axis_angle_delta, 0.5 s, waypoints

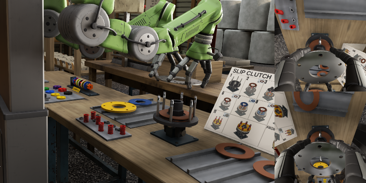R 457 -116 1051, -2 17 -98, -99 -13 0, 50, tips 20 -33 147, 18 33 147, -18 103 128, -18 -104 128. L 440 14 1052, 3 -18 -98, 99 15 1, 50, tips 20 33 147, 18 -34 147, -18 -102 130, -18 102 129. Base. Camera -261 -940 1250, 50 84 -22, 87 -50 6

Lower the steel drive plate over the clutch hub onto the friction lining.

right position: -0.5 0.8 -0.7; rotation: 0.88 0.04 0.47 0.7; gripper: 3.5; thumb: -0.2 0.3 -0.1; index: 0.0 -0.2 0.0; ring: 0.0 0.1 0.0
left position: -0.4 -0.5 -0.5; rotation: -0.87 -0.08 -0.48 0.7; gripper: 3.5; thumb: -0.2 -0.2 0.0; index: 0.0 0.3 0.0; middle: 0.0 -0.3 -0.3; ring: 0.0 0.3 -0.3
base: 0.0 0.0 0.0
